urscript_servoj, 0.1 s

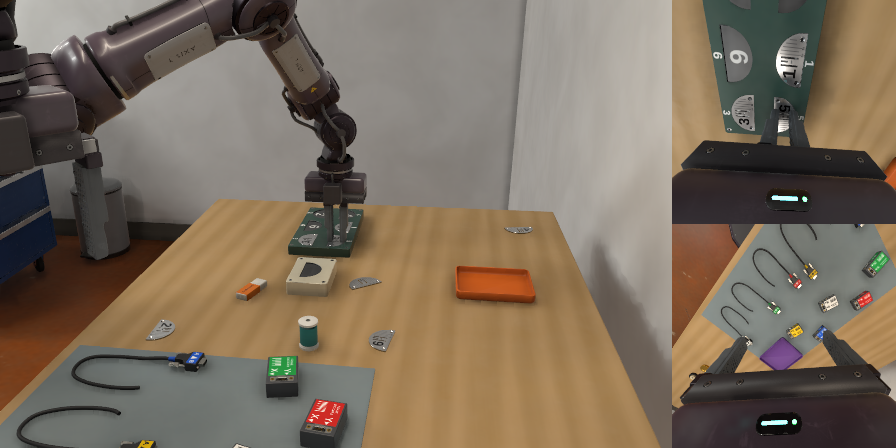R joints 158 -10 -133 88 -24 68 -156, 436 81 298, 0 0 -100, 0 100 0, 110. L joints 144 56 90 85 44 31 65, 56 718 28, 0 0 -100, 77 64 0, 14. Torso joints 669. Base. Camera 906 -12 487, -71 61 -36, 66 76 -2
servoj([2.7653, -0.1736, -2.3298, 1.5411, -0.4269, 1.1841, -2.7264]) # right
rq_move(0) # right
servoj([2.5110, 0.9738, 1.5689, 1.4815, 0.7597, 0.5337, 1.1412]) # left
rq_move(223) # left
set_torso([0.669])
set_base([0.000, 0.000, 0.0000])

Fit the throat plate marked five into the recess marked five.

servoj([2.7657, -0.1723, -2.3301, 1.5422, -0.4268, 1.1839, -2.7269]) # right
servoj([2.5260, 0.9421, 1.5369, 1.4972, 0.7841, 0.5522, 1.1486]) # left
set_base([0.000, 0.000, 0.0001])
